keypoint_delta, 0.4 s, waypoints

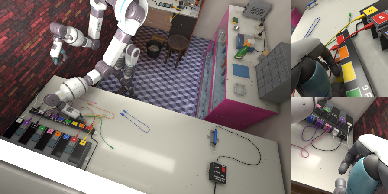R -630 903 831, 0 100 0, -46 0 -89, 2, tips 24 42 133, 27 75 135, 9 54 93. L -472 1087 403, 4 99 -10, -98 5 18, 5, tips 20 -41 133, 27 -77 137, 9 -56 79. Base. Camera 1102, 4 86 50, 100 -5 0

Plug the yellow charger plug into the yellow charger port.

R500500500497500496502500504t500499500i500499499m499500500 L507502509486499499495500497t500503500i500500500m500500500 B500500500
